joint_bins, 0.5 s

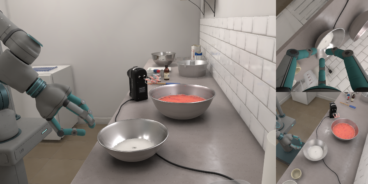R joints 33 -12 17 109 49 50 -85, 507 -175 138, 63 28 -73, 66 30 69, 32, tips 0 -30 176, 21 12 176, -21 12 176. Camera 787 -850 451, -15 95 -28, 99 14 -5

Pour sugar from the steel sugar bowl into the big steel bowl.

120 136 134 125 135 115 123 58 128 123 133 139 134 135 117 134 135
